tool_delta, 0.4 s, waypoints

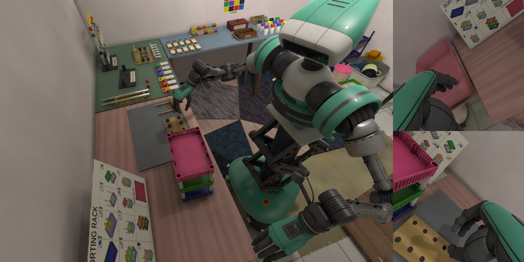R -94 680 731, -5 100 -4, -87 -6 -48, 20, tips 15 30 124, 23 65 125, 6 64 125, -10 40 66, -21 39 59. L 203 671 147, 0 100 1, 94 0 34, 96, tips 15 12 123, 21 -106 124, 4 -106 125, -13 -107 122, -28 -104 102. Base. Camera 907, -3 76 65, 100 4 0

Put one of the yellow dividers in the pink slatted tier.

R357485564500498508501t500500500i500500500m500499500r500500500l501500499 L500500500500500500500 B500500500
